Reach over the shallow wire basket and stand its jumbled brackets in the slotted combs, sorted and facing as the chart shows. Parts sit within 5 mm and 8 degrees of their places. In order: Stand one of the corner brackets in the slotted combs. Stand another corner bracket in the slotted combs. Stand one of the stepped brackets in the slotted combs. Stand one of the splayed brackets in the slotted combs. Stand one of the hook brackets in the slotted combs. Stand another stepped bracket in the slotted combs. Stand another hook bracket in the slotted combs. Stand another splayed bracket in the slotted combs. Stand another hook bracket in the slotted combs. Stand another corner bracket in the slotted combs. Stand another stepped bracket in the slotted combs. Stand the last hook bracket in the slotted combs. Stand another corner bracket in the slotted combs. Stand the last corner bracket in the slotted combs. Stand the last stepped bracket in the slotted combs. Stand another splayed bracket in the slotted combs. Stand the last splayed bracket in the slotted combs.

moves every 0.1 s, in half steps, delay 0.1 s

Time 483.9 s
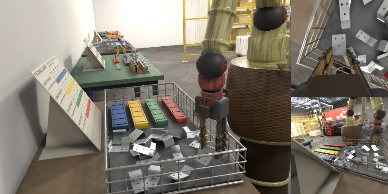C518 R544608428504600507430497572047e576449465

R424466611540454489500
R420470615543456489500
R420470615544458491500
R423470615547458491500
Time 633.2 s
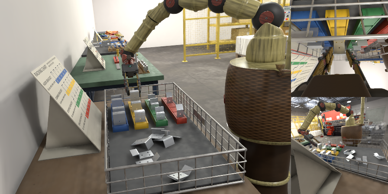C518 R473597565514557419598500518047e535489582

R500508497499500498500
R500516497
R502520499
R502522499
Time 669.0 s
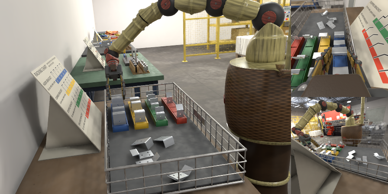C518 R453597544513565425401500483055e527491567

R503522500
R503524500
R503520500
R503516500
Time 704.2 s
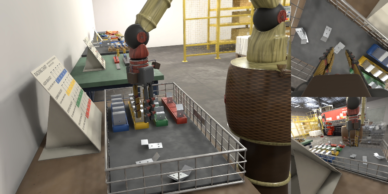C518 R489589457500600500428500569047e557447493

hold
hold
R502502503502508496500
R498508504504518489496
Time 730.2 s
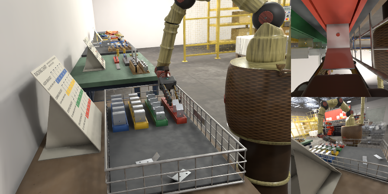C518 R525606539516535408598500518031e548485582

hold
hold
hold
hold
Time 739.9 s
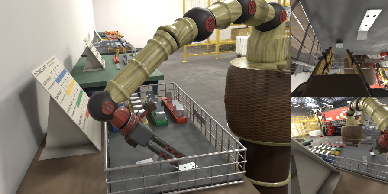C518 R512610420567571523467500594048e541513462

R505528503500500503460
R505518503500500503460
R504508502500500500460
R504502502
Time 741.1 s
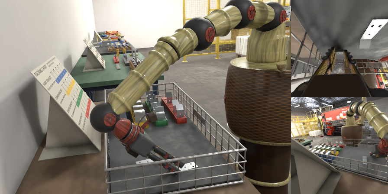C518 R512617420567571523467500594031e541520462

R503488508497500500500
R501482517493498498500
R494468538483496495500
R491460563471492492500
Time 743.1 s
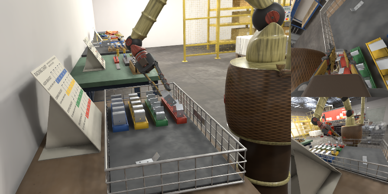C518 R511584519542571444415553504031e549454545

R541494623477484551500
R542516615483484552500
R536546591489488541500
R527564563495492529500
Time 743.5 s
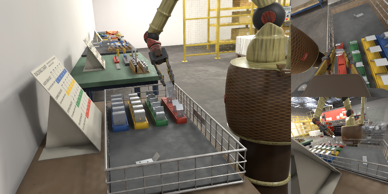C518 R519583545521572434402517487031e562450563

R516558536499494518500
R508536517500498510500
R504514505
R504502499501500502500
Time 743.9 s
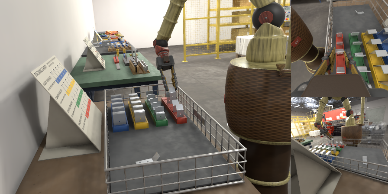C518 R523594555513572432401501483031e564456571

Re499512496
hold
hold
hold
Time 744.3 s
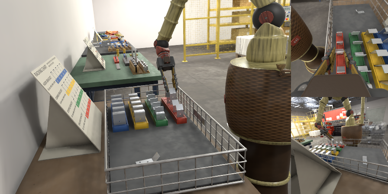C518 R523594555512573432401501483031e564457571

hold
R500498497
hold
R500498497
hold
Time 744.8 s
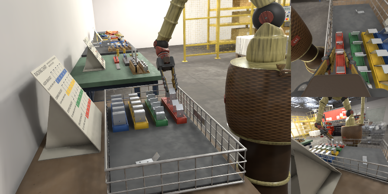C518 R523595555512573432401501483031e564457571

hold
R503504498
R502514496
R500520497
R502520499
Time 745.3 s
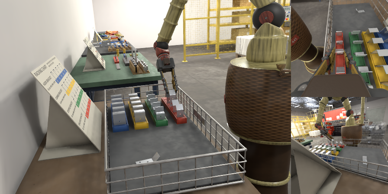C518 R523597555512573432401501483031e563458571

R502522499
R502524499
R502522499
R502514499
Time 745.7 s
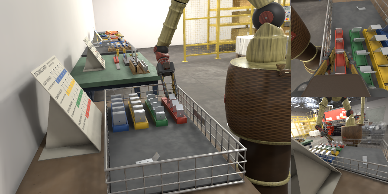C518 R523603555512573432401501483031e561462572

R503506500
R503500500
hold
hold
R502498499500498500512
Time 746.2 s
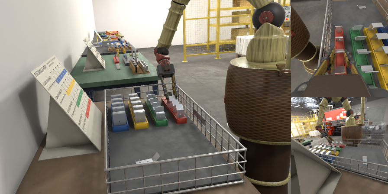C518 R523604555512573432401501483031e561464573

hold
hold
R502496499
hold
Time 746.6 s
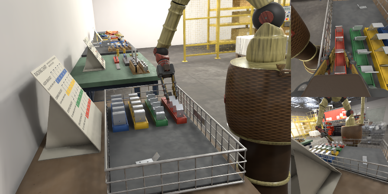C518 R523605555513573432402501482035e560464573

hold
R503502490511500501500
R504510479528500506500
R506516469540500509460
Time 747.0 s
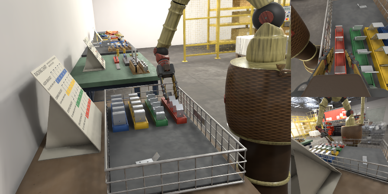C518 R523605554513574434402501482043e561463571

R510518467546500510460
R506514475536500507460
R503504488517500505500
hold
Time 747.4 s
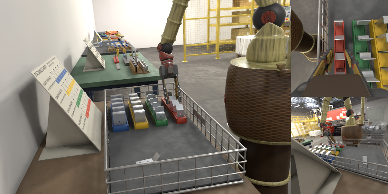C518 R524609548507591459402500482043e565453558

R501496504500500500460
hold
hold
hold
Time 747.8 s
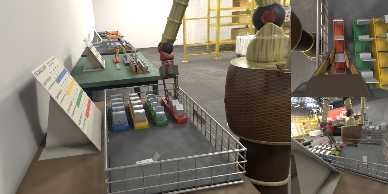C518 R524609548507591460402500482031e565453557

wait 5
R503498500
hold
hold
R503488500
R502474503
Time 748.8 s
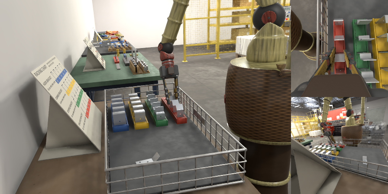C518 R524609548507592460402499482031e565453557

R499448508
R496424521
R489406557
R484406589503500500500
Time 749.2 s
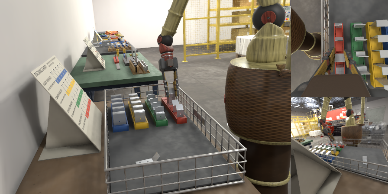C518 R523597551506592460402499482031e569446556

R480438613503498500500
R483480618504498499500
R489534593
R493568559504500499500
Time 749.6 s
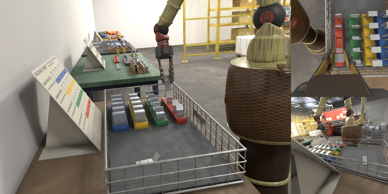C518 R519588574506592462402499482031e573443563

R500564528
R501536512
R502512503
hold
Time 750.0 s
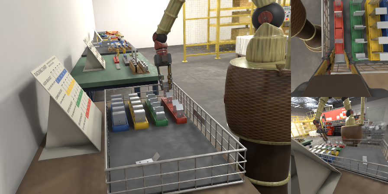C518 R518599580507593463402500482031e568451570

hold
hold
hold
hold
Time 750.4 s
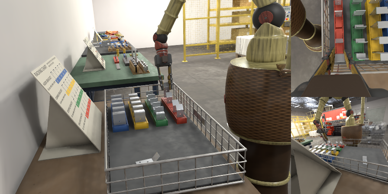C518 R518599580506593463402500482031e568452570

hold
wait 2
R502504499
R500510500501502502500
R501516502
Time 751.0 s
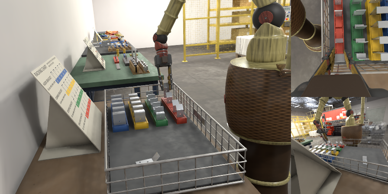C518 R518600580506593463402500482031e567452570

R501518502
R502524499
R502526499
R502522499
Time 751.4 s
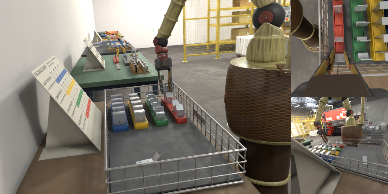C518 R518606580506593464402499483031e566455572

R502514499
R502506499
hold
hold
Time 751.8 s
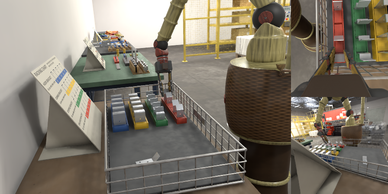C518 R518609580506593464402499483031e564458573

R502498499502500499511
hold
hold
R503496500
hold
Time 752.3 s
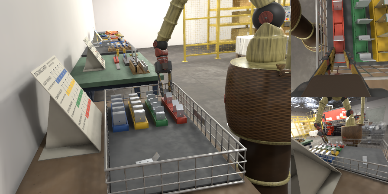C518 R518609580506593464402500483033e564458572

hold
hold
hold
R502488499
R500476497
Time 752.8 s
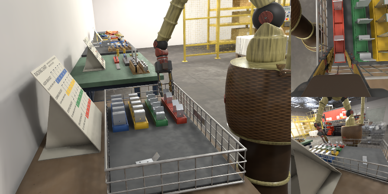C518 R518609580506593464402500483042e564458572

R502450496502498499500
R506430485505494496506
R510432454520480484500
R514452420538464470500
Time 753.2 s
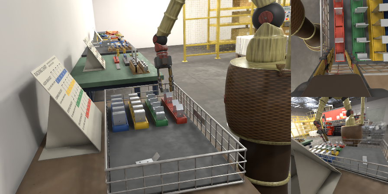C518 R518600579508594466402501481042e567451569

R506474404552454469500
R494488405559450478500
R481492408561448493500
R468492405558446505500
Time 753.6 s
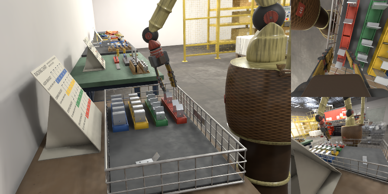C518 R519594561530595505414529458048e562445544

R455492398552444517500
R446494390544442526500
R444500381530442532500
R446506377522444534500
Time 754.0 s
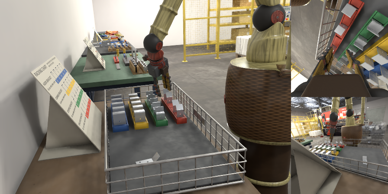C518 R510592539508587549431541440048e564446517

R451512373512446534500
R455516370503448533500
R464518368497448528500
R470518366493448526500
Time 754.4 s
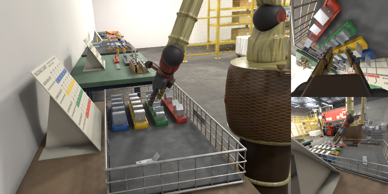C518 R499595512467578554450534420048e571452500

R480518362487450523500
R489518361485450520500
R498518362481450515500
R506520363480450511500
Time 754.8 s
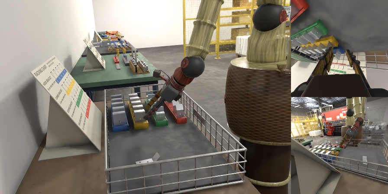C518 R495599482439572532477522405048e579458492

R513516362479450506500
R523516365480452503500
R528514381480456501500
R530512402483462498500
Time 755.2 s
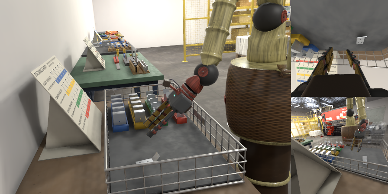C518 R498604452429571499510509401048e586464490

R523508436488474497500
R514502466493486498500
R506500488496492498500
hold
